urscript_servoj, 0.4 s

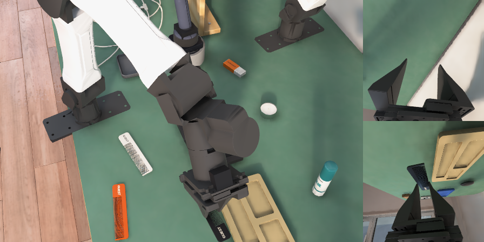R joints 20 9 111 29 105 20, 436 -190 867, 55 -6 -83, 7 100 -3, 25. L joints 0 24 74 82 90 2, 397 299 927, 1 1 -100, -4 100 1, 75. Camera 705 -390 1537, -55 29 -78, 48 88 -1
servoj([0.3570, 0.1510, 1.9390, 0.5139, 1.8260, 0.3467]) # right
rq_move(170) # right
servoj([0.0007, 0.4233, 1.2840, 1.4288, 1.5763, 0.0426]) # left
rq_move(0) # left

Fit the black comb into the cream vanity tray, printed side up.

servoj([0.4485, 0.3284, 1.7686, 0.5500, 1.9074, 0.4772]) # right
rq_move(185) # right
